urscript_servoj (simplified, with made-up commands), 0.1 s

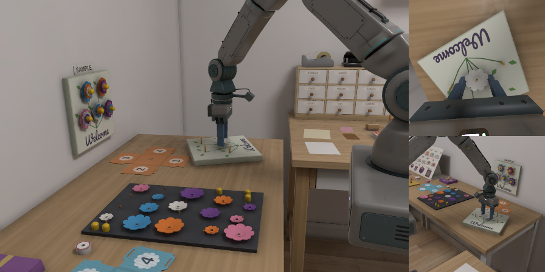R joints 18 41 -6 99 6 40 -36, 555 -200 845, 1 0 -100, -15 99 0, 52. Torso joints 501. Base. Camera 199 814 1175, 37 -89 -28, -93 -38 -2
servoj([0.3066, 0.7204, -0.1066, 1.7275, 0.1087, 0.6914, -0.6211])
rq_move(134)
set_torso([0.501])
set_base([0.000, 0.000, 0.0000])

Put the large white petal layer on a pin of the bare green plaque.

servoj([0.3084, 0.7352, -0.1041, 1.7283, 0.1102, 0.6756, -0.6223])
rq_move(135)
set_base([0.000, 0.000, 0.0004])
